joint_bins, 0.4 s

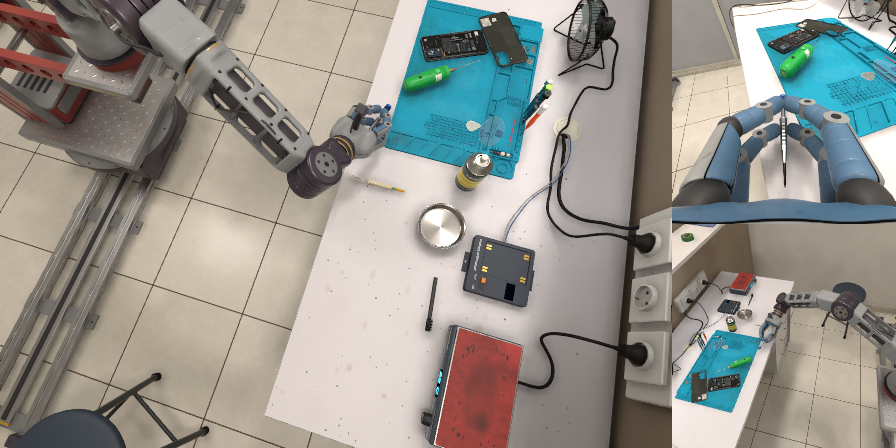R joints 23 62 56 63 81 -28, 1070 -80 50, 27 84 -47, 95 -30 0, 0, tips 18 -7 146, 18 6 146, -18 10 147, -18 -11 147. Torso joints 222. Base. Camera 1138 -539 773, -11 27 -96, 96 29 -3

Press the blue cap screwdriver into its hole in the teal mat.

127 147 93 116 155 130 0 128 128 128 128 128 128 128 128 128 128 128 128 128 128 128 128
